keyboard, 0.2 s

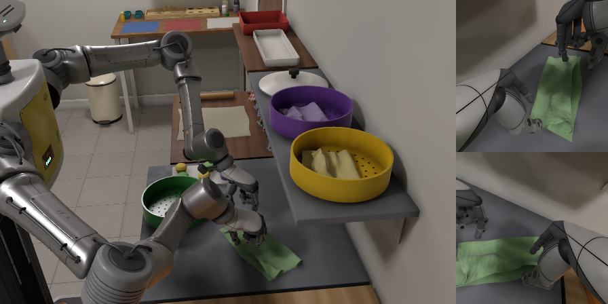R 33 848 888, 0 98 21, 100 0 0, 25, tips 14 22 134, 16 80 136, 7 47 80, -11 44 71. L 20 866 1029, -4 99 -15, -97 0 25, 22, tips 14 -24 134, 17 -77 135, 7 -47 81, -11 -43 72. Base. Camera 919, -1 54 84, 100 3 0

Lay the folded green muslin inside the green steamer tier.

R> a6 w10 i1 e6 l1 x1 L> d3 f1 k1 e5 j1
